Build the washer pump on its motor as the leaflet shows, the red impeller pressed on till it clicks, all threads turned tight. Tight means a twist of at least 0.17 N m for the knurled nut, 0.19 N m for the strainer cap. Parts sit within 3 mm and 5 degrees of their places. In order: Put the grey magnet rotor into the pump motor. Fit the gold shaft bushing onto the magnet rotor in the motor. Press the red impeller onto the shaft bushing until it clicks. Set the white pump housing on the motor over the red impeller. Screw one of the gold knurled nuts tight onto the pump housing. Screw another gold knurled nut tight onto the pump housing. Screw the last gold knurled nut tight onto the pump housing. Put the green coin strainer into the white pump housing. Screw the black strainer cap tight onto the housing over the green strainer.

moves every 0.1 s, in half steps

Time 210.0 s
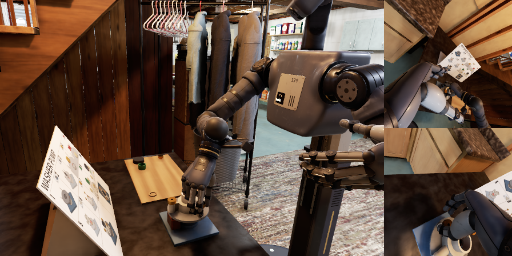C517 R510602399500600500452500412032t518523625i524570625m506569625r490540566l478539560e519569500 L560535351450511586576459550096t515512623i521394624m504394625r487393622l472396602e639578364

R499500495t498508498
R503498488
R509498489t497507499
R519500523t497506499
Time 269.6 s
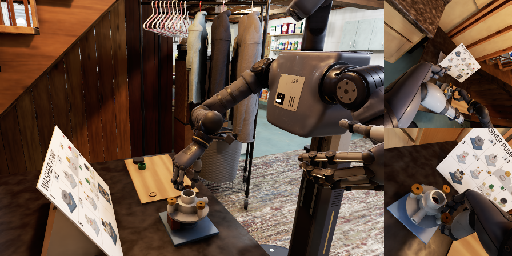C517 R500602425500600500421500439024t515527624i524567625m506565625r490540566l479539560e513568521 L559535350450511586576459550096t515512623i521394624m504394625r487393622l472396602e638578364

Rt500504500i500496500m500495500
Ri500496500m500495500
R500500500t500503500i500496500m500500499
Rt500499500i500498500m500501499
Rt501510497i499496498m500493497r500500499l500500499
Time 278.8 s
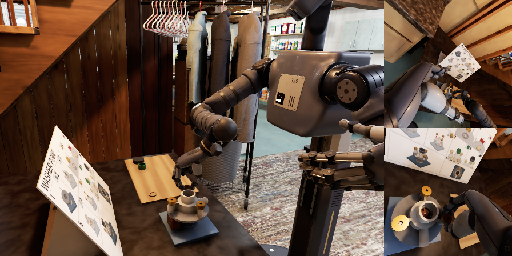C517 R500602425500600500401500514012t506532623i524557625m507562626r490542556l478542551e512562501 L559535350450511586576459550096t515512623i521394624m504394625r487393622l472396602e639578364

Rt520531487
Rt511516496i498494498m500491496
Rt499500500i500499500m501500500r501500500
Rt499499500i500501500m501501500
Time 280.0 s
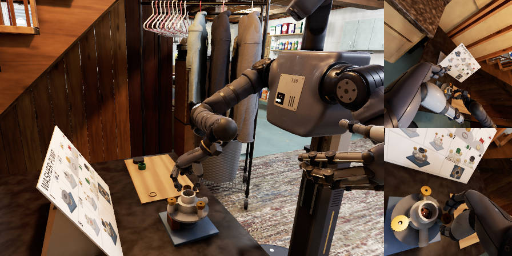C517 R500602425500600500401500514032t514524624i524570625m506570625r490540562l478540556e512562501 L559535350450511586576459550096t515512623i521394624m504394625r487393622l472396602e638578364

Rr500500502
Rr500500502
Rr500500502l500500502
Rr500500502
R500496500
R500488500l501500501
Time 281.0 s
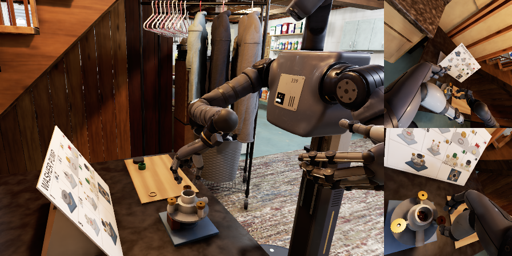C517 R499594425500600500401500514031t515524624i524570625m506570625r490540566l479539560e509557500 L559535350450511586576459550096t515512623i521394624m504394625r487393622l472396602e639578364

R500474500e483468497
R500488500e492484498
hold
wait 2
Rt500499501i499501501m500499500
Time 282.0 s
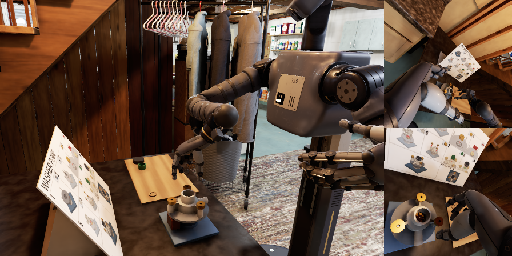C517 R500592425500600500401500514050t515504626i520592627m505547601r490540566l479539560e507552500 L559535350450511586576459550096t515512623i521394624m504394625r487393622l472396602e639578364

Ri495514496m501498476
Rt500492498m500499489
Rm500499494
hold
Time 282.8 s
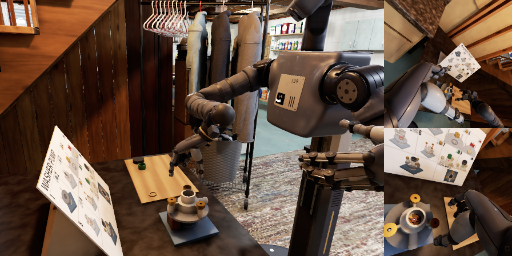C517 R497593430499600493401500516053t516499624i515590626m506544575r490540566l479539560e504551508 L560535350450511586576459550096t515512623i521394624m504394625r487393622l472396602e639578364

R457512581477506503500t500512500i500493499
R452512590476506505500t500513500i500490500
R450514593476508505500t500501500i500497500
R452514594476508505500t500508500i501492500m500500499r500500499l500500499
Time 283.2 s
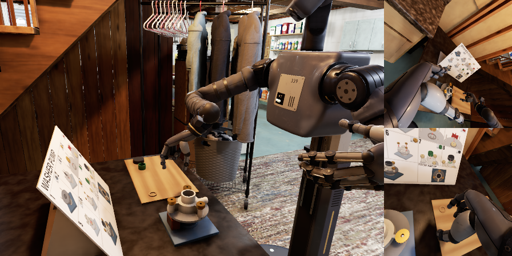C517 R486596448495597476402500522036t515512625i515583626m506544575r490540566l479539560e505553535 L559535351450511586576459550096t515512623i521394624m504394625r487393622l472396602e638578364

R452514594476510505500t500501500i500497500m500500499r499500500l500499500
R450514593478510506500t500503500i500495500m501500500
R451514592480510507500t500501500i500497500m500500501r500500501
R451514592483510506500t500513498i501485498m500500498r500501498l500501498e546478596
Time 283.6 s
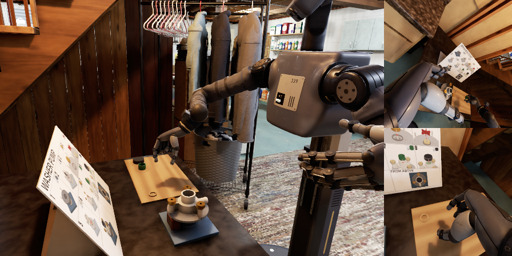C517 R475598468488591461404500529031t515514625i515578626m507544574r490540566l479539560e514553561 L559535351450511586576459550096t515512623i521394624m504394625r487393622l472396602e638578364

R451514592485510505500t500502500i500499500m499500500r500501500l500501500e543470585
R451514592488508505500r500500501
R449514591491508504500m500500501
R449514591494510503500l500499500
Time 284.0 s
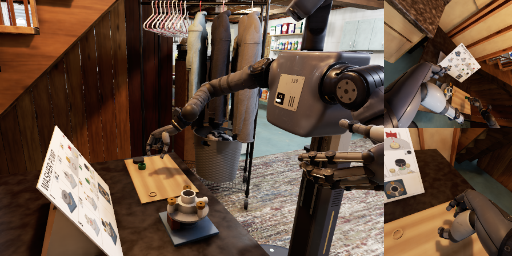C517 R464601488483587453406500535027t515517624i515576626m506544574r490540566l478540560e524547577 L559535351450511586576459550096t515512623i521394624m504394625r487393622l472396602e639578364

R452516586496510502500
R454516575497508501500
R460522560498508499500e510486515
R466526543500508500500
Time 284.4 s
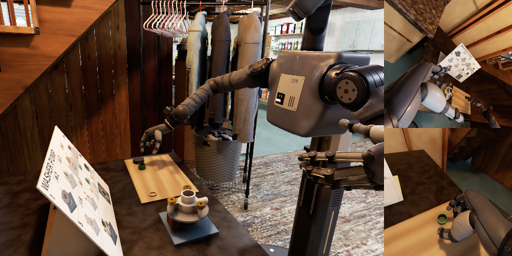C517 R454605505479585452409500541028t515517625i515576626m506544574r490540566l478539560e529543583 L559535351450511586576459550096t515512623i521394624m504394625r487393622l472396602e639578364

R474528524502506501500
R484526504500506500500
R493518496500504500500
R499508495
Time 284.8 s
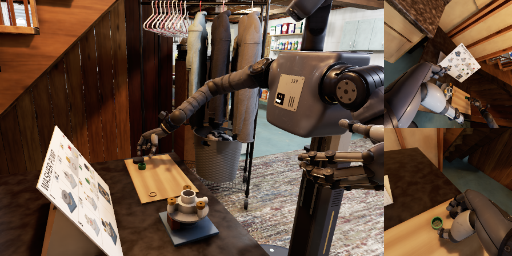C517 R450611507477585453410500544028t515517625i515576626m506544574r490540566l478539560e528545582 L559535351450511586576459550096t515512623i521394624m504394625r487393622l472396602e638578364

hold
hold
hold
R498512492
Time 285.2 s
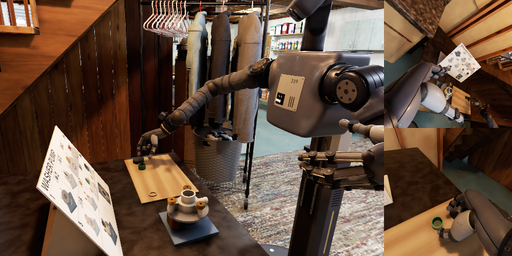C517 R450611507477586454410500544028t515517625i515576626m506544574r490540566l478539560e528545581 L559535351450511586576459550096t515512623i521394624m504394625r487393622l472396602e638578364

R496526486
R496534484
R494534483
R496528484
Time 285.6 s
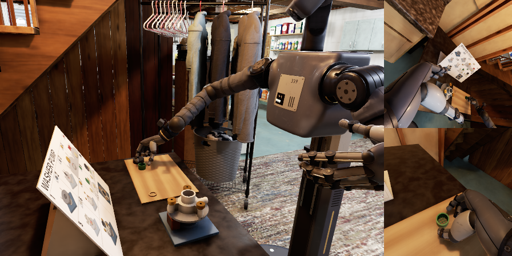C517 R449618503477586454410500544028t515517625i515576626m506544574r490540566l478539560e526550577 L559535351450511586576459550096t515512623i521394624m504394625r487393622l472396602e638578364

R495520488
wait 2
R500500500
hold
Rt500505500i500495500
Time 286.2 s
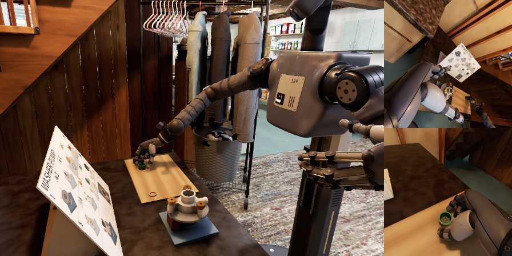C517 R448620502477586454410500544028t515517625i515576626m506544574r490540566l478539559e525552576 L559535351450511586576459550096t515512623i521394624m504394625r487393622l472396602e638578364

Rt500506500
Rt500506500i500495500
Rt500505500i500495500
Rt500505500i500495500
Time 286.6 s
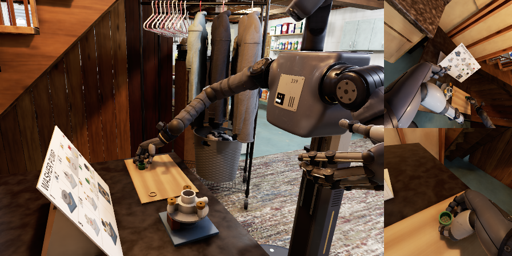C517 R448620502477586454410500544020t515523625i516571626m506544574r490540566l478539559e525552576 L559535351450511586576459550096t515512623i521394624m504394625r487393622l472396602e638578364

Rt500504500i500494500
Rt500503499i500496499r500500499
Rt500508498i501491498m500500498r500500498l501501498
Rt501514496i502486496m500500497r500500497
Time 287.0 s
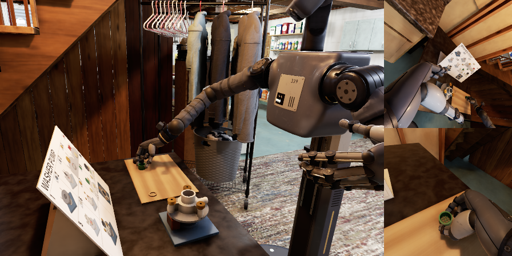C517 R448620502477586454410500544017t515524625i515568626m506544573r490540565l478539559e525552576 L559535351450511586576459550096t515512623i521394624m504394625r487393622l472396602e638578364

Rt501515496m500500497r500500497l501501497
R500496500t501515496i502485496m500500497r500500497
R501480498i501485496m500500497r500500497l501500498
R503462495m500500497r500500497l500500498
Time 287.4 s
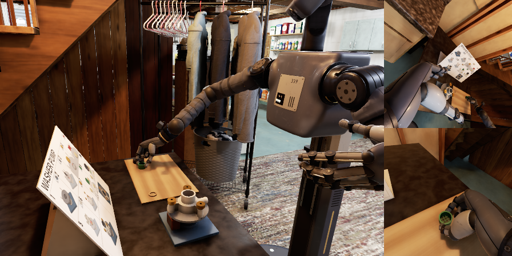C517 R448619502477586454410500544015t516526624i516568625m506544569r490540562l479540556e525551576 L559535351450511586576459550096t515512623i521394624m504394625r487393622l472396602e638578364

R513448478500496500500m500500497r500500497l500500498e493476505
R525442457500490500500
R537448436500484500500m500500497r500501497l500501498
R547460421501482498500
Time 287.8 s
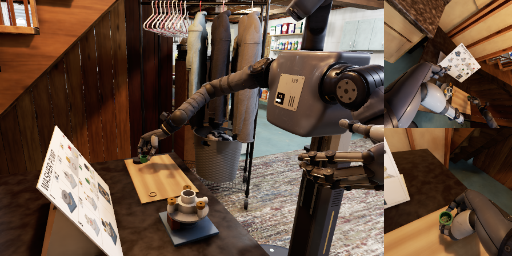C517 R454607493480586452408500538015t516526624i515568625m506544566r490540559l479540553e523548576 L559535351450511586576459550096t515512623i521394624m504394625r487393622l472396602e639578364

R549470413500480500500m500500497l500501498
R550476411500478500500e475508467
R550478411500478500500t500514496m500501498r500501499l500501499e473506463
R550478411500476500500e473508459
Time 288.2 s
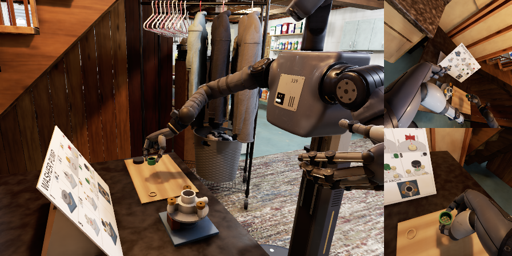C517 R463602476487586450403500525015t516526624i515568625m506544563r490541557l478541552e518550569 L559535351450511586576459550096t515512623i521394624m504394625r487393622l472396602e639578364

R552480412500474500500e475512455
R552480412498474499500r499501499e476512454
R550480411498474499500e475508448
R550480411500472500500e473506443
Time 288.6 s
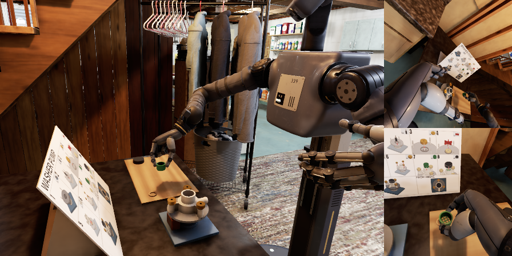C517 R475597456497586448400500506016t515525624i515568625m506545562r490542556l478542551e513552558 L559535351450511586576459550096t515512623i521394624m504394625r487393622l472396602e639578364

R550480411500472500500e475506436
R550480411500474500500e476504435
R550480411500476500500e478502431
R549480413500476500500e480500431
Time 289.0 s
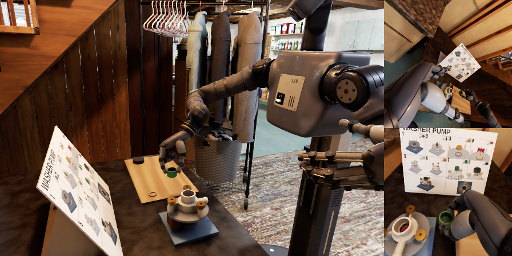C517 R486593436507586449401500486016t515525624i515568625m506545562r490542556l478542551e507553544 L559535351450511586576459550096t515512623i521394624m504394625r487393622l472396602e638578364

R548484419500476500500e484498433
R541488427498478499500
R535494440498480499500
R528500452500482500500
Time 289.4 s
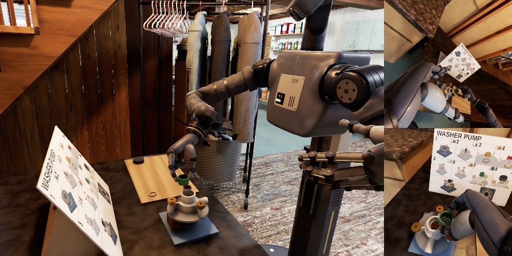C517 R497590418517586451406500467016t515525624i515568625m506545562r490542556l478542551e504553530 L559535350450511586576459550096t515512623i521394624m504394625r487393622l472396602e639578364

R518510469500484500500
R507516483500488500500
R502512497500494500500
R500504500
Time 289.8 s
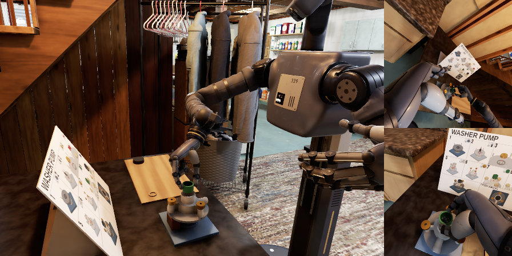C517 R500592413521586453409500459016t515525624i515568625m506545562r490542556l478542551e504554527 L559535350450511586576459550096t515512623i521394624m504394625r487393622l472396602e639578364

Rt499514497r500501500
hold
hold
R502504501
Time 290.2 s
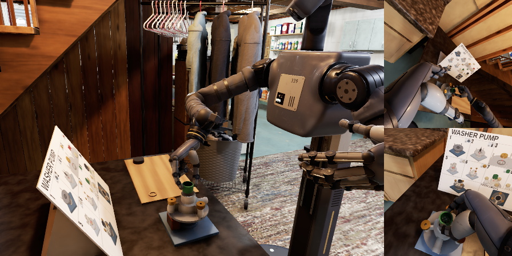C517 R500592413521586453409500459016t514525624i515568625m506545562r490543556l478542551e505554527 L559535350450511586576459550096t515512623i521394624m504394625r487393622l472396602e639578364

R504506500
R504508500
R502508501
R500508500
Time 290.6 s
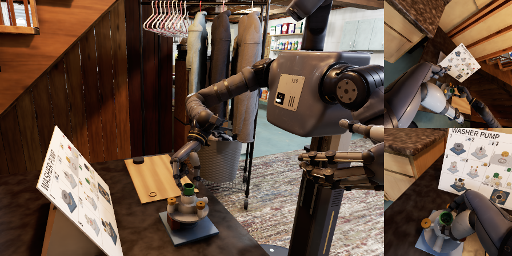C517 R501594413521586453409500459016t514525624i515568625m506545562r490543556l478542551e505555527 L559535350450511586576459550096t515512623i521394624m504394625r487393622l472396602e638578364

R500508500
R500508500
R500508500e499498502
Rt502515496
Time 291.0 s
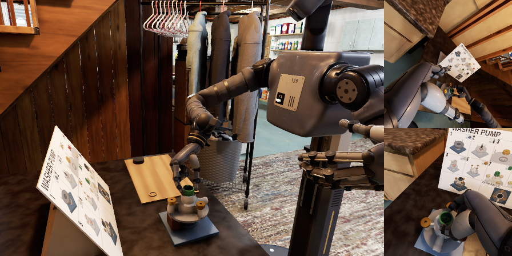C517 R500596413521586453409500459016t514525624i515568625m506545562r490543556l478542551e505555527 L559535350450511586576459550096t515512623i521394624m504394625r487393622l472396602e639578364

hold
hold
Rt500507499i501492499
Rt499500500i500499500
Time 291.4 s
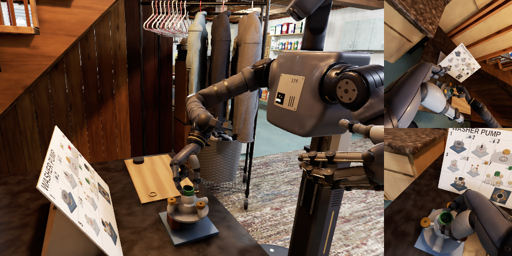C517 R500596413521586453409500459016t515525624i515568625m506545562r490543556l478542551e505555527 L559535350450511586576459550096t515512623i521394624m504394625r487393622l472396602e639578364

Rt499498500i500501500
Rt499497500i500503500
Rt500497500i500504500
Rt500496500i500504500m500499503r500499502l500499501
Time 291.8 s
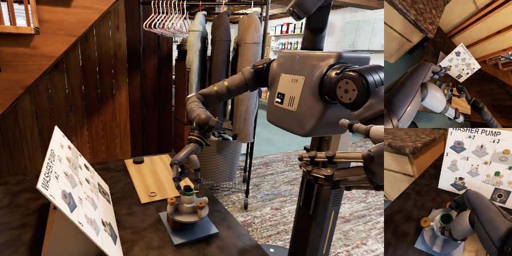C517 R500596413521586453409500459020t514522624i514570626m506545562r490543556l478542551e505555527 L559535350450511586576459550096t515512623i521394624m504394625r487393622l472396602e639578364

Rt501498500m500499507r500500504l501498505
Rm500498507r500499504l500499503
Rm500500506r500497504l501498503
Rm500500505r500498504l501498503
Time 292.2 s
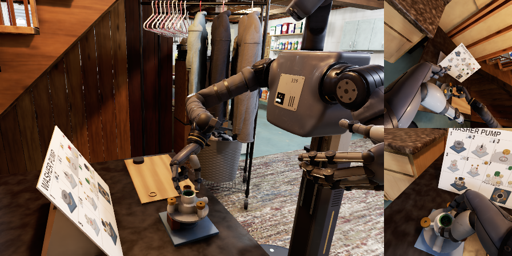C517 R500596413521586453409500459023t514520624i514574626m506543570r490541561l478540555e505555527 L559535350450511586576459550096t515512623i521394624m504394625r487393622l472396602e639578364

Rm500501503r500498503
Rm500500502r500500502
Rm500500502r500500502l500500501
Rl500500501
Rr500500502
R500490504t501492500i501507500l500501501
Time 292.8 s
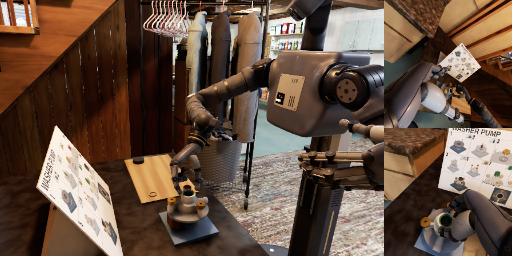C517 R500596413521586453409500459024t514520624i515574626m506543574r490540565l479538558e505555527 L559535350450511586576459550096t515512623i521394624m504394625r487393622l472396602e639578364

R496476511t501486500i501513500
R483472529500498500500
R466480554500494500500t500493500
R455492576500492500500e499468581
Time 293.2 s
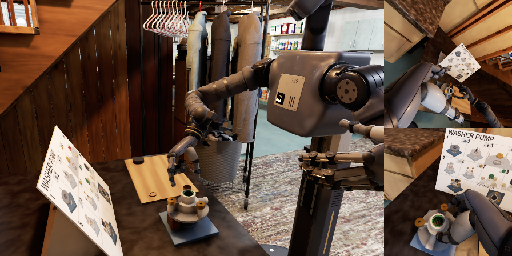C517 R497591420522586454410500457043t515507624i515587626m506543574r490540566l478539559e504551534 L560535350450511586576459550096t515512623i521394624m504394625r487393622l472396602e639578364

R448506588498492499500e506466589
R446512591498490499500
R446516591500488500500
R447518590502486501500
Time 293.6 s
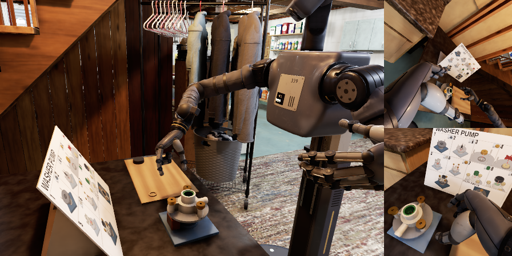C517 R486594439526586455413500450044t515506624i515587626m506543574r490540566l478539559e507544553 L559535351450511586576459550096t515512623i521394624m504394625r487393622l472396602e639578364

R445518590502486501500
R445518590503486502500
R445516590505486503500
R447516590507484504500e515474537
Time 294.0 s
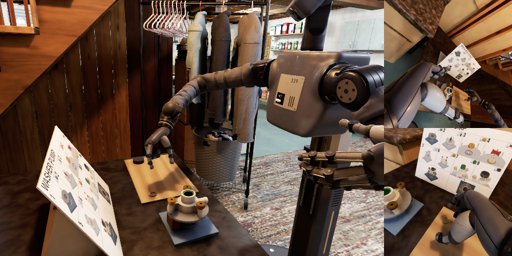C517 R474598460529587460419500442044t515506624i515587626m506543574r490540566l478539559e511537565 L559535351450511586576459550096t515512623i521394624m504394625r487393622l472396602e639578364

R448516588508484507500e515484530
R448516588511484509500
R450516589513484510500
R450518589514482513500
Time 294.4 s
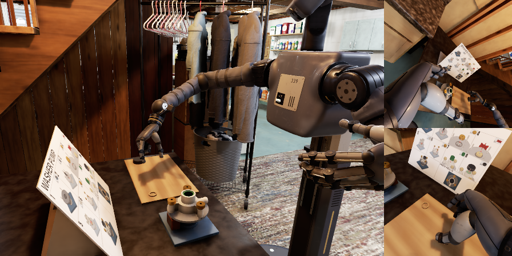C517 R462601480527591470426500433044t515506624i515587626m506543574r490540566l478539559e514536571 L559535351450511586576459550096t515512623i521394624m504394625r487393622l472396602e638578364

R450518589514482515500
R448516588516484516500
R448516588516486516500e507496509
R451518583515486518500
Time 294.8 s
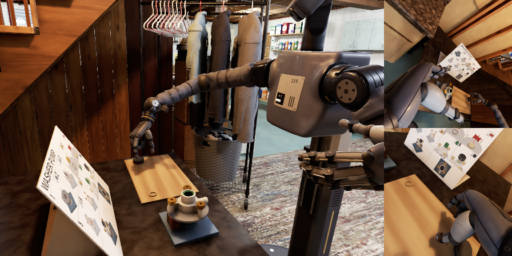C517 R452605497521596482434500425044t515506624i515587626m506543574r490540566l478539559e516536573 L559535351450511586576459550096t515512623i521394624m504394625r487393622l472396602e639578364

R457520577515486518500
R463520567515488518500
R471522553513490517500
R479524536511490516500
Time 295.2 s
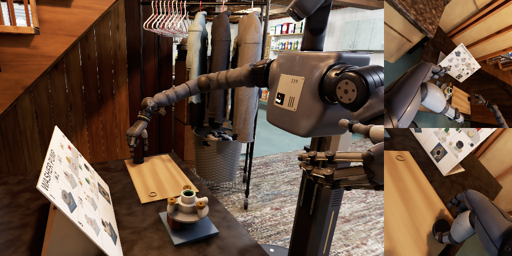C517 R442610515507600495442500418044t515506624i515587626m506543574r490540566l478539559e517538573 L559535351450511586576459550096t515512623i521394624m504394625r487393622l472396602e638578364

R489524519508492514500
R496518507506494510500
hold
hold
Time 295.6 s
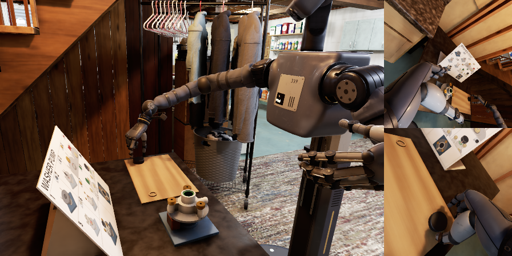C517 R440614518500600500446500416044t515506624i515587626m506543574r490540566l478539559e517539573 L559535351450511586576459550096t515512623i521394624m504394625r487393622l472396602e638578364

hold
hold
R502512501
R502524501
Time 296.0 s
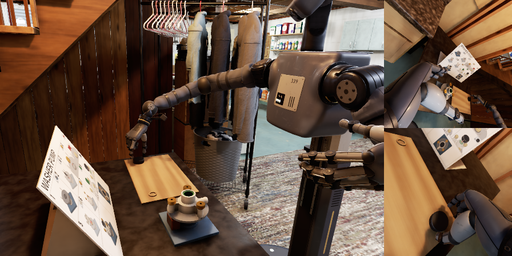C517 R440615518500600500446500416044t515506624i515587626m506543574r490540566l478539559e517540573 L559535351450511586576459550096t515512623i521394624m504394625r487393622l472396602e638578364

R502530501
R500528500
R500524500
R500518500
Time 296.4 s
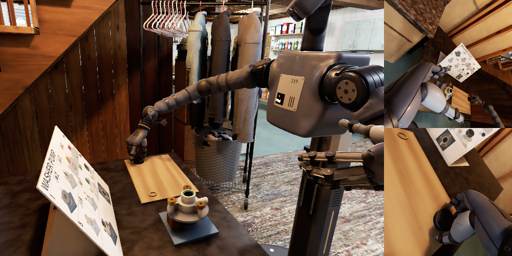C517 R440621518500600500446500416044t515506624i515587626m506543574r490540566l478539559e517543571 L559535351450511586576459550096t515512623i521394624m504394625r487393622l472396602e638578364

R500510500
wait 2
Rt500504500i500497500
hold
Rt500504500i500496500
Rt500504500i500496500
Ri500496500
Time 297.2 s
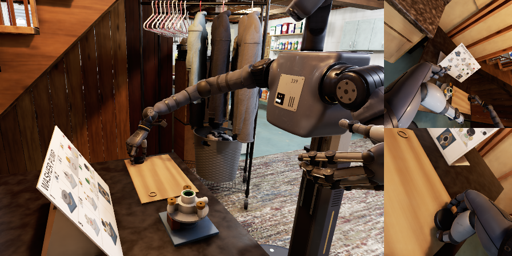C517 R440622518500600500446500416037t515510625i516583626m506543574r490540566l478539559e517544571 L559535351450511586576459550096t515512623i521394624m504394625r487393622l472396602e638578364

Rt500504500i500496500
Rt500503500i500495500
Rt500503500i500495500
Rt500504500i500495500
Rt500503500
Rt500509499i500492499m500500498r500501498l501500499
Rt501514498i501487497m500500497r500500497l501500497
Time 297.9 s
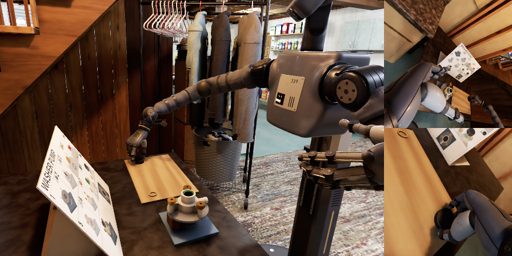C517 R440622518500600500446500416030t515514625i515577626m506543574r490540566l479539559e517544571 L559535351450511586576459550096t515512623i521394624m504394625r487393622l472396602e638578364

R500496500t501515498i501486497m500500497r500500497
R502480497t501516498i501484497m500500497r500500497l501500497e499482506
R506462490500498500500m500500497r500500497
R519448467500492500500m500500497r500500497l500500498
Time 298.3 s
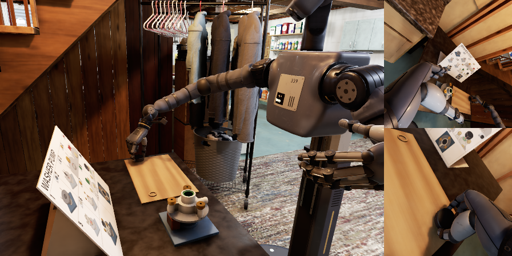C517 R441618517500600500447500415029t515515625i514576625m506543570r490540562l479539555e517541572 L559535351450511586576459550096t515512623i521394624m504394625r487393622l472396602e638578364

R534446441500482500500m500500497r500500497l500500498
R546454422500476500500
R552464412500472500500m500500497r500501497l500501498
R553470406500468500500e479492476
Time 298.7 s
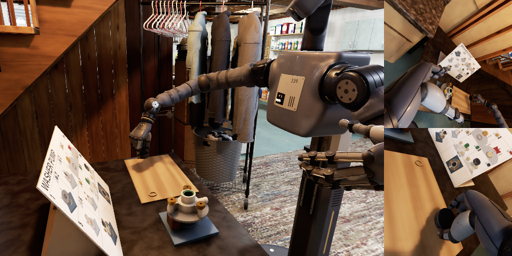C517 R450608501500600500462500408029t515515625i514575625m506543567r490540559l479540553e516537572 L559535351450511586576459550096t515512623i521394624m504394625r487393622l472396602e639578364

R554474404500464500500m500500497e474492469
R556476405501462498500m500501498r500501499l500501499e472500460
R556476405499460497500e472502456
R556474405498458499500
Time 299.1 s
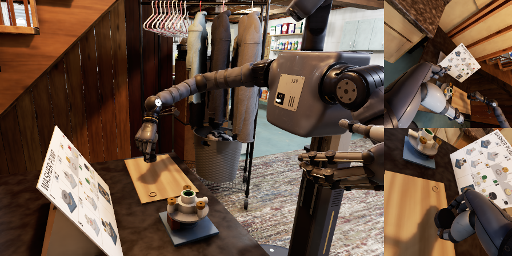C517 R461603483500600501486501401030t515515625i514575625m506544564r490541557l478541552e510536564 L559535351450511586576459550096t515512623i521394624m504394625r487393622l472396602e639578364

R555476407500456500500t500516497i503485497m500501499r499501499l500501499
R553474406500454500500
R554474404500454500500e471500427
R556476405498454499500e470494417
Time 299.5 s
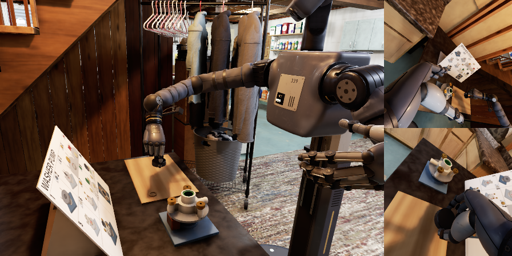C517 R472597462500600500520500402030t514515624i516576625m506545563r490542556l478542551e503537550 L559535351450511586576459550096t515512623i521394624m504394625r487393622l472396602e639578364

R555476407498454499500e474498410
R555476407500456500500e480500405
R555474407500458500500e485500399
R554474404500458500500e492492395
